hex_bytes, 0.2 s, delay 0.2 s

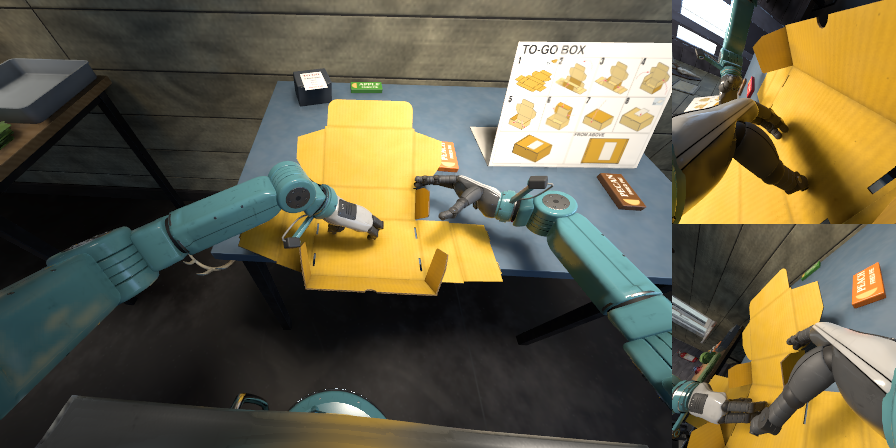R 203 435 391, -98 12 -15, -12 24 96, 96, tips 15 -21 118, 21 114 121, 5 115 120. L 42 508 344, 7 95 29, -99 5 9, 69, tips 11 1 124, 21 -84 125, 4 -83 125. Base. Head 4 54. Camera 1326, 0 81 59, 100 0 0

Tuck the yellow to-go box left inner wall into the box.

82571F8088907E97AE0008008008008008008008008008008008008008008008007198107B4807800800800800800800800800800800800
